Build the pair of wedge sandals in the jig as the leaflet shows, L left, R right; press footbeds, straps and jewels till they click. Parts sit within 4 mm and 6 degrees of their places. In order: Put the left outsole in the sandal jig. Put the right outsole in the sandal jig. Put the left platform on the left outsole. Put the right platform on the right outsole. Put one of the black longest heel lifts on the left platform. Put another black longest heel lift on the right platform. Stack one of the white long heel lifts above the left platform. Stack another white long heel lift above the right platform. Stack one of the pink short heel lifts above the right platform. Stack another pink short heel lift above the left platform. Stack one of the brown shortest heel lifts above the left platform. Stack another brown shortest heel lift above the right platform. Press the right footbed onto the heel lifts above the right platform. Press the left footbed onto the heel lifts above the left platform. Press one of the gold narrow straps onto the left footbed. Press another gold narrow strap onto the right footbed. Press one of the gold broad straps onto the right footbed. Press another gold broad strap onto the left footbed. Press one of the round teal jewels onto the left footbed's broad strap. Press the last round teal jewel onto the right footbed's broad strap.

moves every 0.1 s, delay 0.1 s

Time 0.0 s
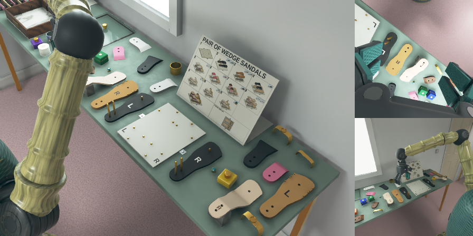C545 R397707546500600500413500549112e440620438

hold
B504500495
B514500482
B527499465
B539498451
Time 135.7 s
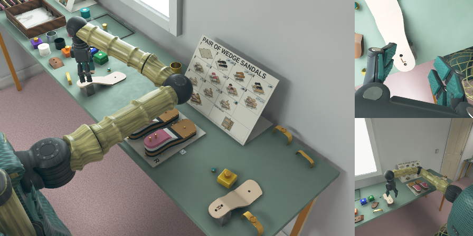C545 R396755579500600500517500402074e496727519

R479500522500465500500
R478501522501465500500
R478499522501464500500
R477498522501464500500e477502520
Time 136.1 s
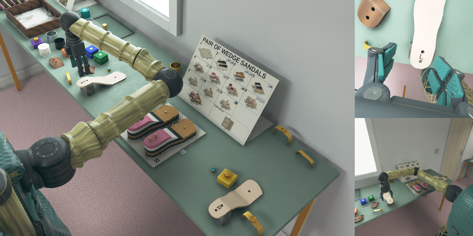C545 R388755588500600500560500420074e489728527

R477499523500465500500e475500520
R477501524500465500500e476492518
R476499525501465500500e476490517
R475498526501464500500e472494519
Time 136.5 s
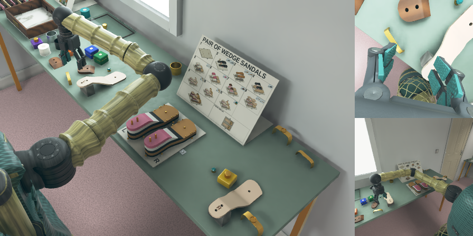C545 R377755600500600500595500469074e476725538

R474499527501464500500e470495519
R472500528501464500500e469487518
R471500529501465500503e468487517
R468499532501466500500e462492519
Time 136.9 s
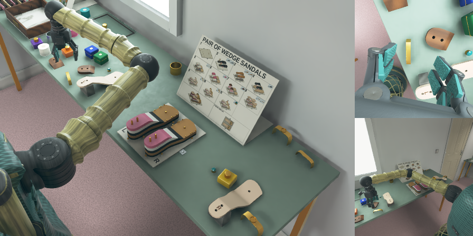C545 R365755613500600500597500523077e462721546

R466503535501467500500e459498519
R467506535501474500500e459498517
R470508532501483500500e462500514
R471512529501492501500e463504513
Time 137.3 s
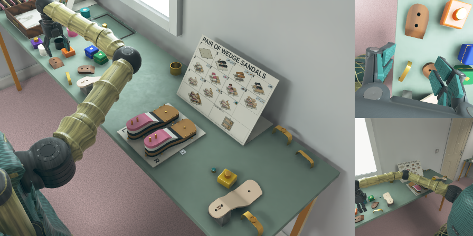C545 R352757628501600500581500559077e444720554

R473518527e466507511
R479526522
R486528515
R494523507
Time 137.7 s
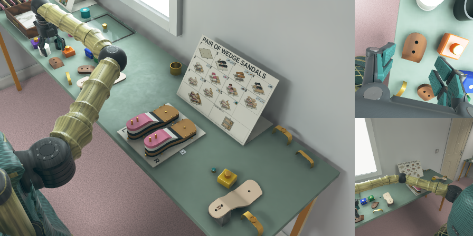C545 R343766638500600500579500561077e433723558

R498516502
R500508500
hold
hold
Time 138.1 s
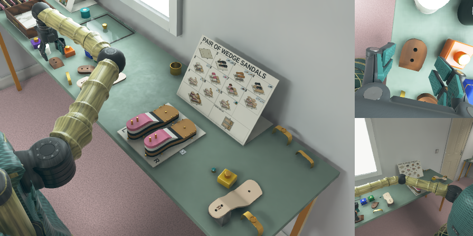C545 R342772639500600501580500560077e431725558

hold
R500505499e499504501
R499510498500500499500e500508500
R499515499
R499515499
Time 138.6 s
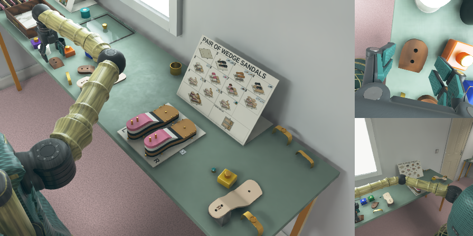C545 R342775639500600501580499560077e431727558

R500515499
R500510500
R500508500
R500506499
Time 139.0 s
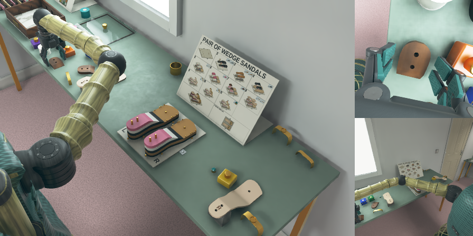C545 R342781639501600501580499560077e432729558

R500503499
hold
R499500500500500500488
hold
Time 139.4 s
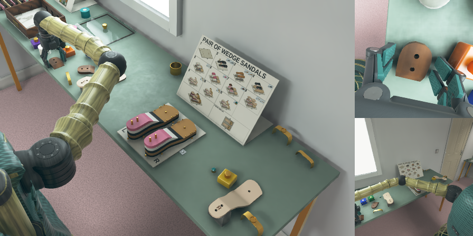C545 R342783639501600501580499560077e432730558

hold
R500499499
R500499499500500500481
hold
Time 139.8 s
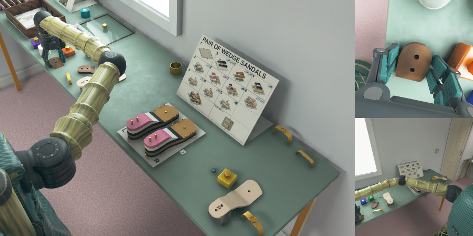C545 R342783639501600501580499560065e432730558

hold
hold
hold
hold
R500491500e500501500
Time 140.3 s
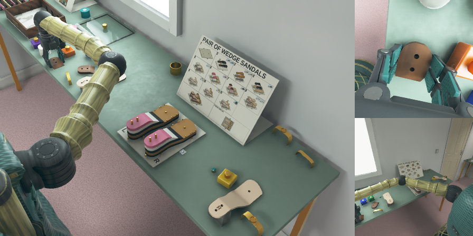C545 R342783639501600501580499560057e432730558

R500481499
R501468495
R504458489e507483498
R511455477e520483494
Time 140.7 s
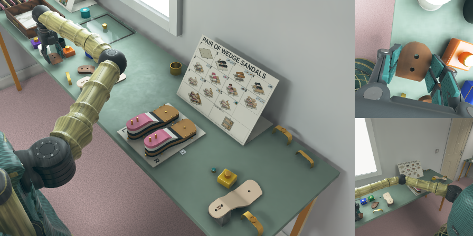C545 R343770637501600501580499560057e433725558

R517459464499502500500e532487490
R521466455499509500500e537490488
R522476451499517500500e539493486
R522484451499526500500
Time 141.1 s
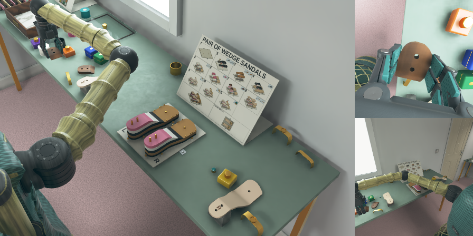C545 R350756621500600502585499553057e445721554

R522489452499532500500e539485481
R521493455498535500500
R519495457498536500500
R519498458499535500500
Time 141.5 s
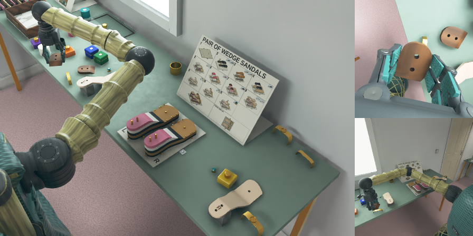C545 R360752599500600501600500500057e465716544

R520499457499535500500e530501482
R520499457499533500500e529505482
R519500459499530500500e527504482
R516501463499524500500e522502484
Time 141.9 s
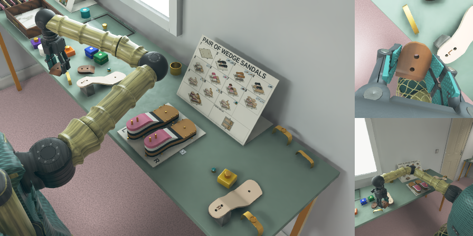C545 R367751582500600501591500458057e475716537

R513500469499517500500e519502486
R509502478499509500500
R506504486499504500500
hold
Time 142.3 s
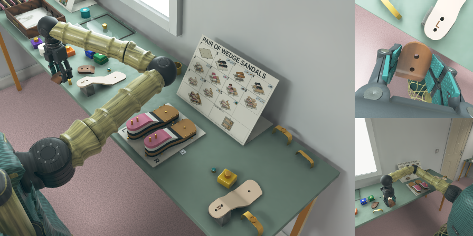C545 R373752570500600501579500439057e485717530

R500501498
hold
hold
B500500499
B499500492
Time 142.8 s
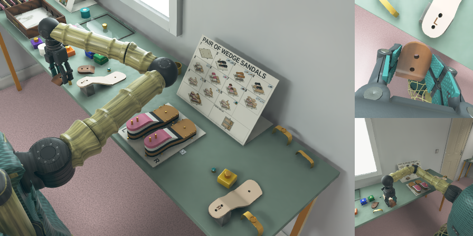C545 R373752569500600500579500439057e485717530

B498500479
R501499499 B497500465
R502499499 B495500452
B494500441
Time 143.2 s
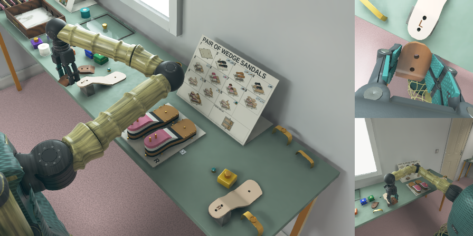C545 R387753567500600500574500433057e498717515

B493500434
R500499499 B493500430
R500499499 B493500428
B493500430
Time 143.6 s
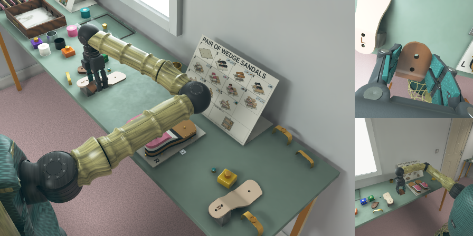C545 R423752554500600500559500419057e522717479

B493500437
B494500446
B495500457
B496500471
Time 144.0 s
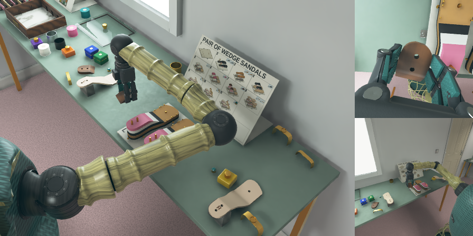C545 R450752538500600500545500411057e533717454

R498500501 B498500486
R497500502
hold
hold
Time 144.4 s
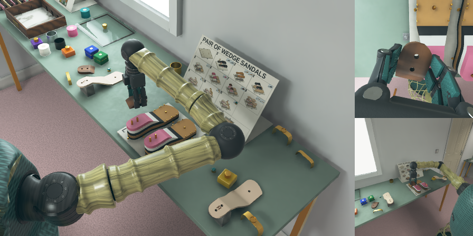C545 R457752532500600500540500408057e536717443

hold
hold
R499500496500504500500
R499500492500510500500
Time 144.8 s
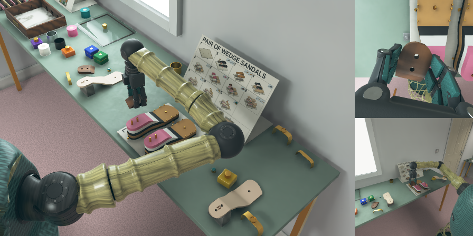C545 R457752532500600500540500408057e536717444

R499499491500519500500
R499499492500528500500
R499500492500532500500e501501496
R499500493500533500500
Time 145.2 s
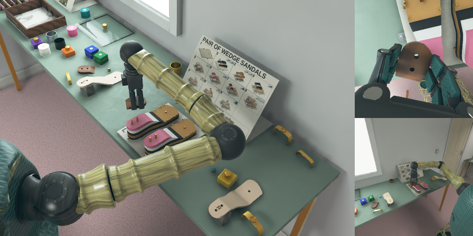C545 R457752529500600500507500400057e537717441

R499500494500533500500
R498499494500533500500
R499499494500534500500
R500499494500534500500e502501495
